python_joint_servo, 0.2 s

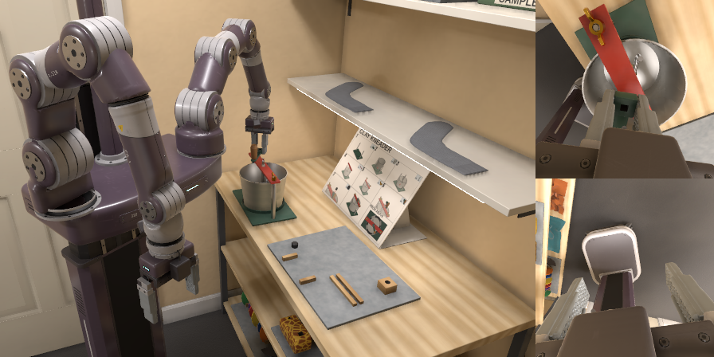R joints -10 4 49 112 0 15 9, 317 -144 260, 0 0 -100, 0 -100 0, 94. L joints 110 43 25 79 0 33 3, -92 610 220, 0 0 -100, 92 40 0, 26. Torso joints 866. Base. Camera 894 -563 882, -56 69 -45, 78 63 1
right.servo_j([-0.166, 0.066, 0.861, 1.953, 0.002, 0.262, 0.164])
right.gripper.move(0.094)
left.servo_j([1.918, 0.750, 0.434, 1.382, 0.001, 0.569, 0.059])
left.gripper.move(0.026)
torso.move(0.866)
base.move(0.000, 0.000, 0.000)

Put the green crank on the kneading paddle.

right.servo_j([-0.166, 0.066, 0.862, 1.953, 0.002, 0.262, 0.163])
left.servo_j([1.899, 0.725, 0.450, 1.416, 0.013, 0.551, 0.059])
left.gripper.move(0.000)
